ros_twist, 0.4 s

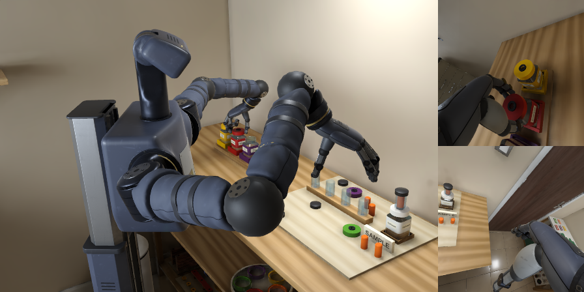R 487 -148 389, 0 0 -100, 100 0 0, 96, tips 15 -12 123, 21 106 124, 4 106 125, -13 107 122, -28 104 102. L 202 823 120, 0 0 -100, 96 -27 0, 51, tips 15 -13 125, 24 -80 125, 6 -80 125, -10 -40 65, -21 -39 59. Base. Camera 323 -1098 857, -10 92 -39, 99 9 -5

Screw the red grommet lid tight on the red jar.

right_twist: {linear: {x: 0.000, y: 0.000, z: 0.000}, angular: {x: 0.00, y: 0.00, z: 0.00}}
right_gripper: {position: 0.096}
right_thumb: {thumb_x: 0.000, thumb_y: 0.000, thumb_z: 0.000}
right_index: {index_x: 0.000, index_y: 0.000, index_z: 0.000}
right_middle: {middle_x: 0.000, middle_y: 0.000, middle_z: 0.000}
right_ring: {ring_x: 0.000, ring_y: 0.000, ring_z: 0.000}
right_little: {little_x: 0.000, little_y: 0.000, little_z: 0.000}
left_twist: {linear: {x: 0.001, y: 0.001, z: 0.000}, angular: {x: 0.00, y: 0.00, z: -0.03}}
left_gripper: {position: 0.033}
left_thumb: {thumb_x: 0.005, thumb_y: -0.061, thumb_z: -0.012}
left_index: {index_x: -0.002, index_y: 0.029, index_z: -0.004}
left_middle: {middle_x: -0.003, middle_y: 0.027, middle_z: -0.006}
left_ring: {ring_x: 0.000, ring_y: 0.000, ring_z: -0.005}
left_little: {little_x: 0.002, little_y: 0.000, little_z: -0.008}
cmd_vel: {linear: {x: 0.000, y: 0.000}, angular: {z: 0.000}}
